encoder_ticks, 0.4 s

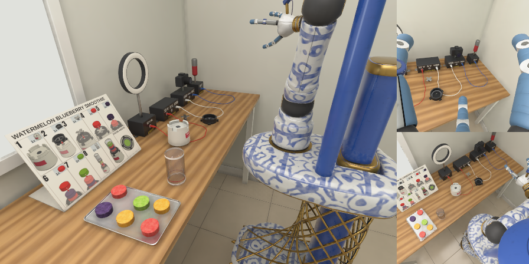R joints 84 -32 -10 137 85 67 5, 261 -275 510, 91 -39 -11, -40 -85 -33, 142, tips 0 -82 147, 71 41 147, -71 41 147. Torso joints 583. Base. Camera 33 852 585, 40 -79 -47, -90 -44 -3
2998,1688,1935,3605,3012,2805,2107,142,0,-82,147,71,41,147,-71,41,147,583,0,0,2048

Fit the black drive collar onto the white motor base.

2999,1684,1934,3607,3009,2807,2109,142,0,-82,147,71,41,147,-71,41,147,583,26,-61,2047
